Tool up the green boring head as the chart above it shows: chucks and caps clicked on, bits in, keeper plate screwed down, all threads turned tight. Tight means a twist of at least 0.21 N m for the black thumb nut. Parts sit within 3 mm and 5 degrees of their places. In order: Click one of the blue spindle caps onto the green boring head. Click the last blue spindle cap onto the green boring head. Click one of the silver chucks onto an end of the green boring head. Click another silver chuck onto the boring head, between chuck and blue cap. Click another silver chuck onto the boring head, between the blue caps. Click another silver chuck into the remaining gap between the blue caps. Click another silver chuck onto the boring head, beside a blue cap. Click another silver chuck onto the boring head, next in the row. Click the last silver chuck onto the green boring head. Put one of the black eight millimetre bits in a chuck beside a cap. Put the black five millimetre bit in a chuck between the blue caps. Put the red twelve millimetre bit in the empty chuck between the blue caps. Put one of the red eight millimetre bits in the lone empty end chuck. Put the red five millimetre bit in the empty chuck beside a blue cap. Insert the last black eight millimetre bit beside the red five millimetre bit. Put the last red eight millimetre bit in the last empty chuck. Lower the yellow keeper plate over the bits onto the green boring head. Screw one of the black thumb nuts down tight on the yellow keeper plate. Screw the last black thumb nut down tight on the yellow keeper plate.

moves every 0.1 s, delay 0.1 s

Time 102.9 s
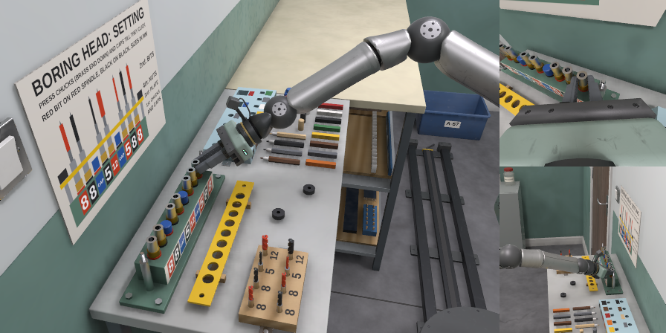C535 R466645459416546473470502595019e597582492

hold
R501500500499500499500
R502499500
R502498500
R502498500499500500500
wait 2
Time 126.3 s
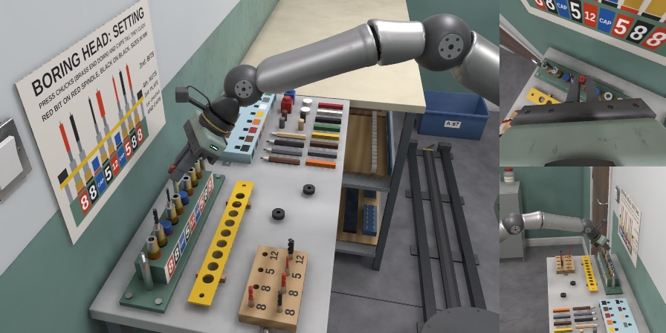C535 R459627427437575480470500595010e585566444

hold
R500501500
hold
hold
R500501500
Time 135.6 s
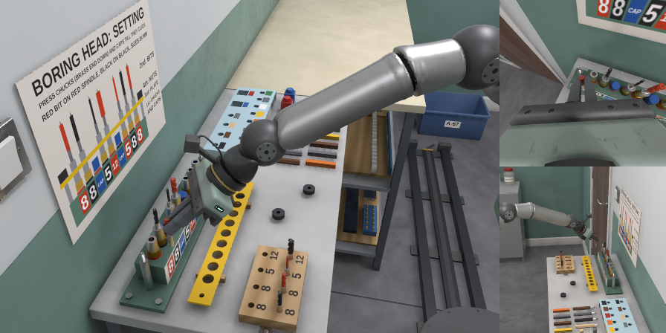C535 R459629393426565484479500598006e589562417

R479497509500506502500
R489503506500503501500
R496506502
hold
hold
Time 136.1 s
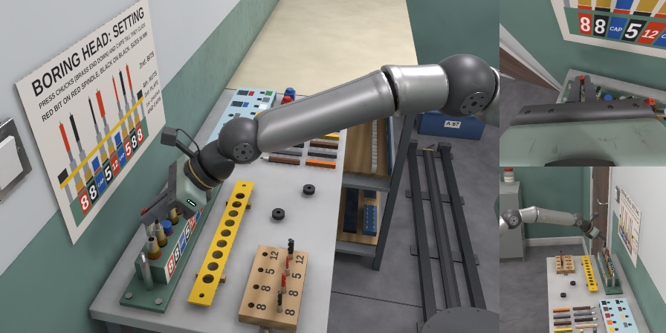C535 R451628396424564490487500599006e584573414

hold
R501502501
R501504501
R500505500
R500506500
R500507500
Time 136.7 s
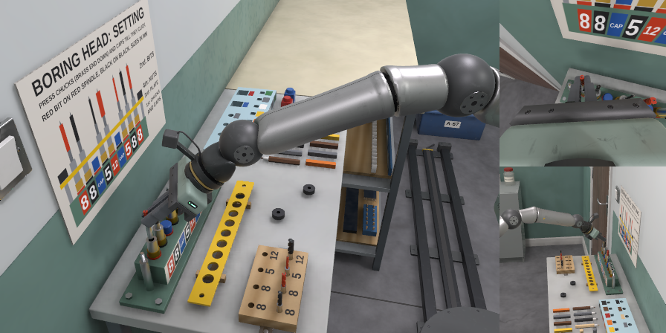C535 R452630396424564490487500599006e584573414

R501508500
R500509500
R500508500
R500507501
R500505500
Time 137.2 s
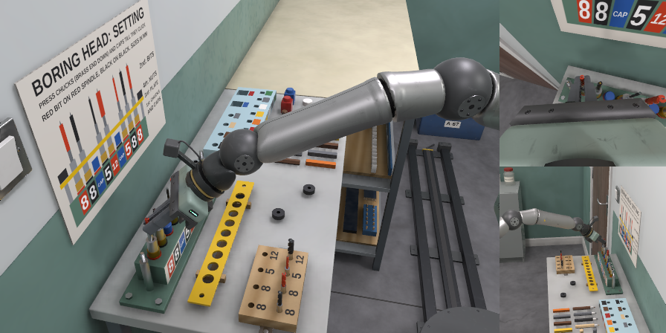C535 R452634396424564490487500599006e583574414

hold
R500501500
hold
hold
R500501500500500500510
R500501500500500500509
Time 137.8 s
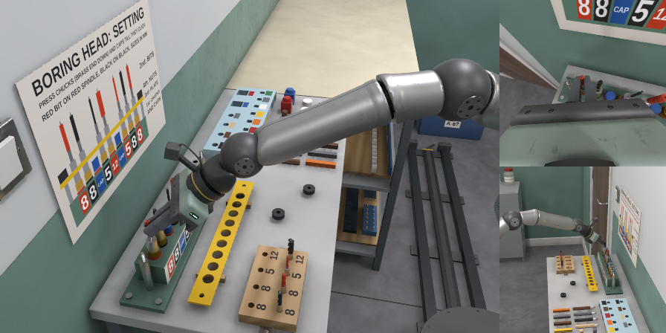C535 R452635396424564490487500599011e583574414

hold
hold
hold
hold
hold
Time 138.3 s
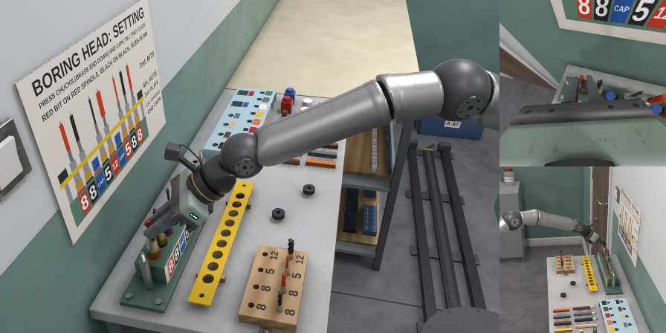C535 R452636396424564490487500599015e583575414

hold
R506497500500500499500
R515495501500501499500
R530494500500503498500
R543497498500504496503
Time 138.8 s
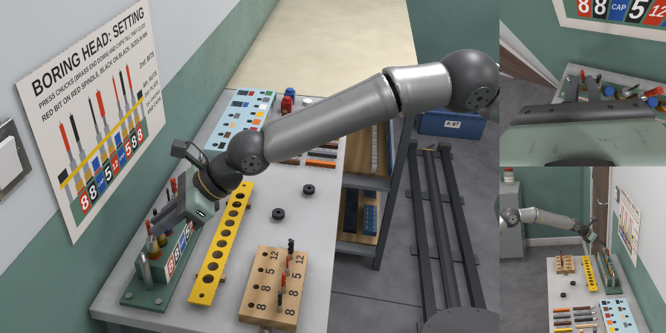C535 R456634397424565491488500599015e585570413

R552501496499506494500
R556508496499508492500
R558512494500509492500
R559512494500510492500
R559512494500510492500
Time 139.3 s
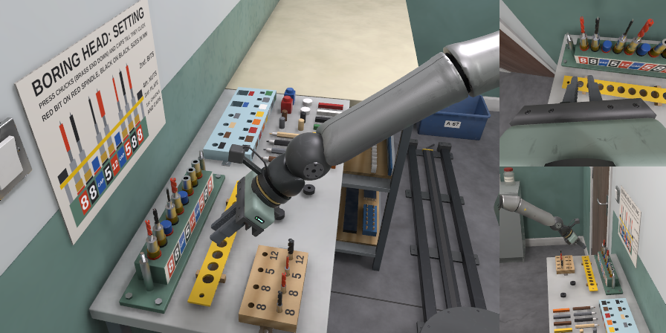C535 R486637394432573499501502600018e603552403

R558512494500510492500
R556511494501509493500
R551510495501509494500e534494472
R537510497501507495500e524499478
R522510498500504497500e513502486
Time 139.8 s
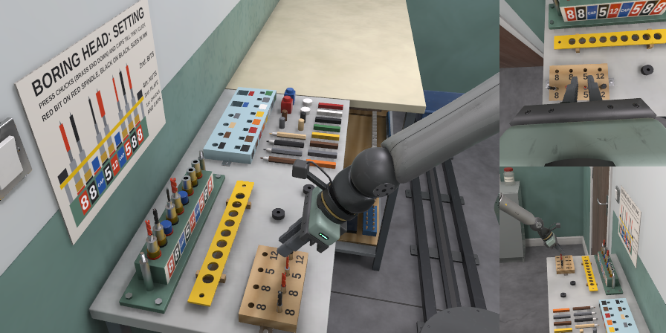C535 R515643392442581510518501598018e623544388

R510509499500502498500e504503492
R502506499e499503496
Re498502499
R499501500
hold
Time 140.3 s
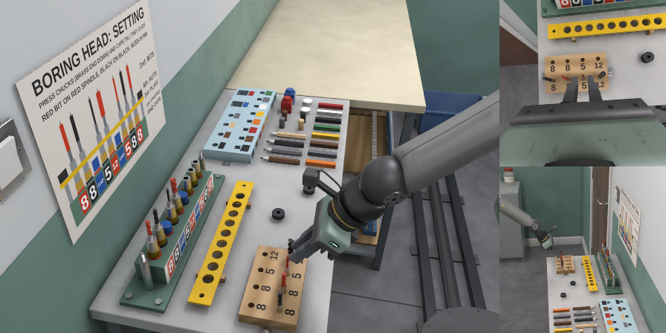C535 R519646392444582512521500598018e625545384

hold
R498505501
R496511502
R494515502
R493517501
R494515501
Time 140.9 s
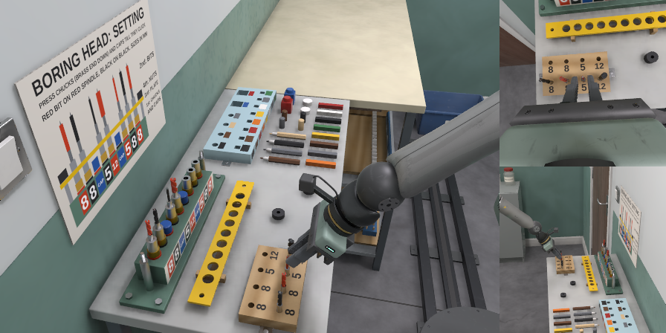C535 R517651392444582512521500598018e621548384

R496510501
R498504501
hold
hold
R500500500500501500482
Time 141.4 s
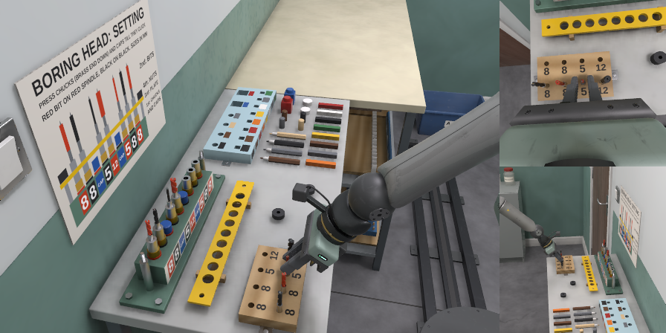C535 R515655393444582512521500598018e619550384

hold
R500500499500500500500
hold
hold
hold
R500493500
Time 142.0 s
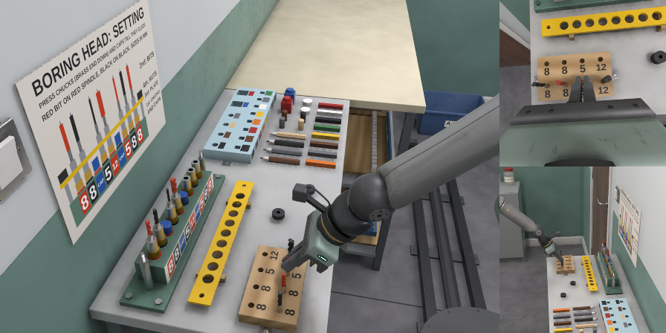C535 R515655392444582512521500598003e619550383

R500486500
R500478500
R499475501
R496482505
R491491510500499500500
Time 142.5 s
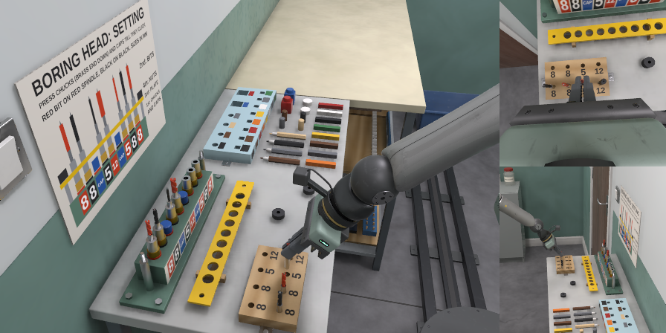C535 R515645393444582512521500598003e622547385

R479492520500498500500
R468488531500497500500
R460486539500496500500
R456484542500496500500
R455484543500496500500
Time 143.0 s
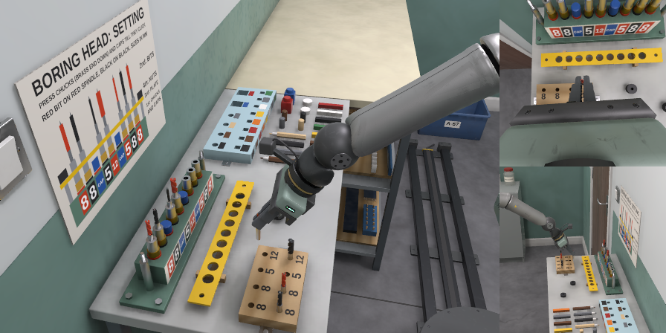C535 R497638410444582509516500599003e609547401

R455484544500495500500
R456484544499495500500
R455484543499496501500
R456485542500496501500
R460487539500496501500
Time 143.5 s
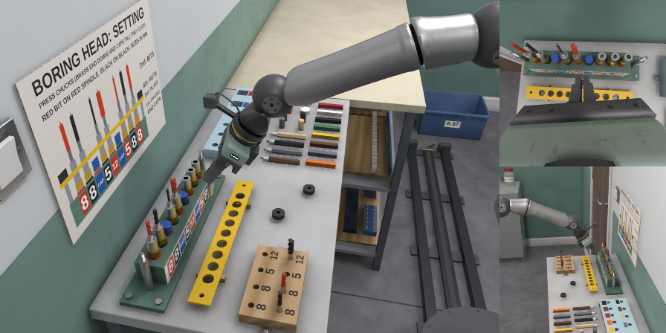C535 R474630432444582505508500600003e595554419

R469491530500497501500
R479497519
R490502508
R497505503
R499504500
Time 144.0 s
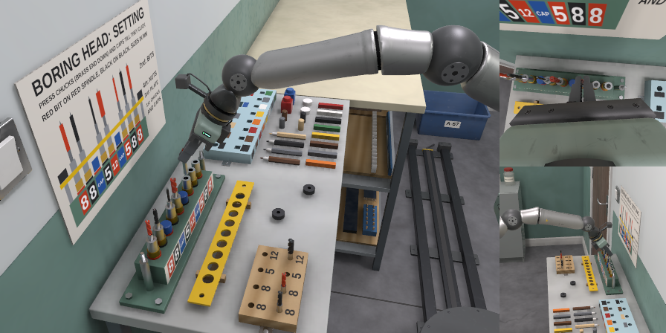C535 R462628444443582503505500600003e585567430

hold
hold
hold
R501501499
R501502499
R500503499
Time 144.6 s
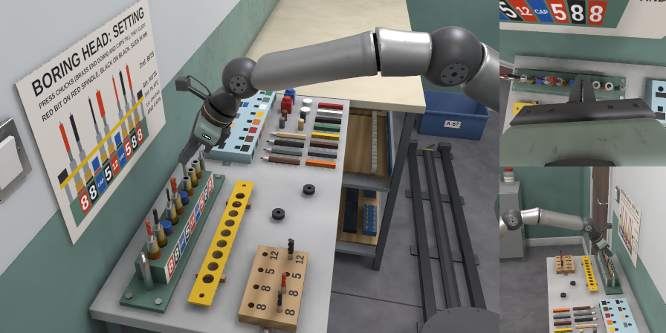C535 R462629443443582503505500600003e584567430

R500505500
R500508500
R500509500
R500510500
R500509500
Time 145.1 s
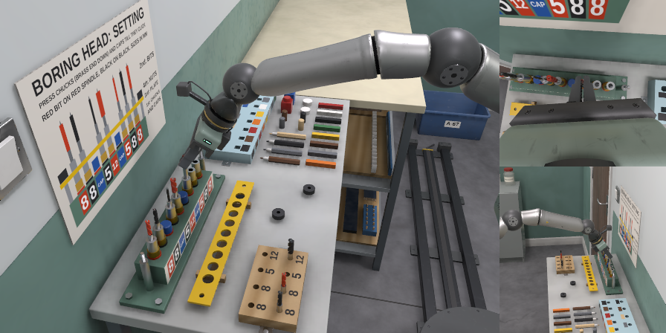C535 R462633443443582503505500600003e584568430

R500506500
R500504500
R500502500
hold
hold
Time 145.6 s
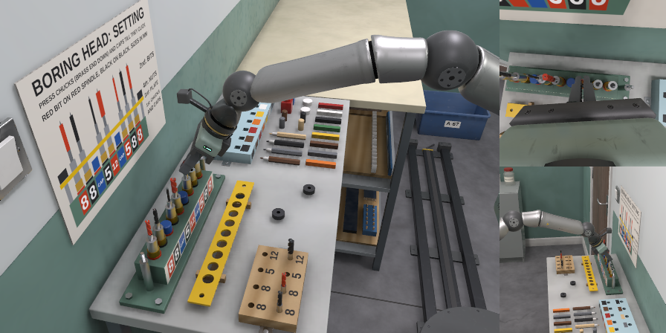C535 R462636443443582503505500600003e583569430

R501500500500499500512
hold
R500500500500500500500
hold
hold
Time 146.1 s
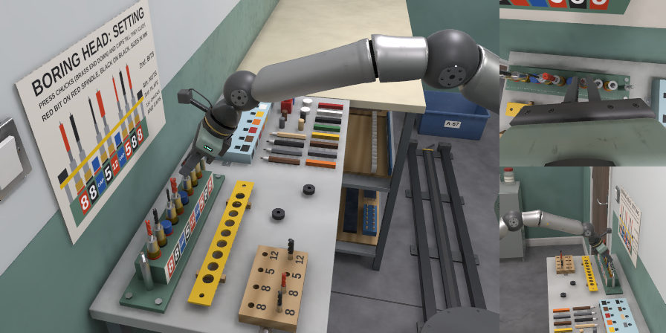C535 R462636443443582502504500600015e583569430

hold
R507496499
R516491496
R528486487
R538486477500499499506
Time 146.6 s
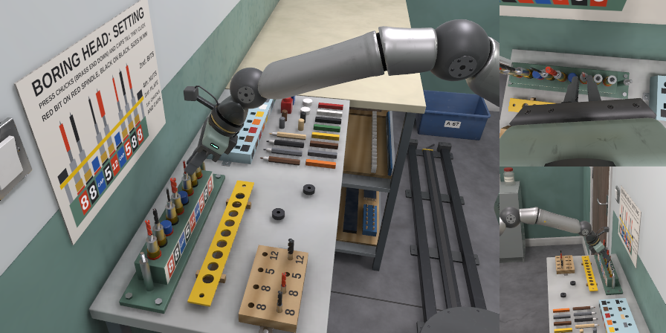C535 R467633442443582502504500600015e586564430

R543488466500499498500
R543492459500499498500
R542496455500498498500
R541498454500498497500e531479473
R538501454
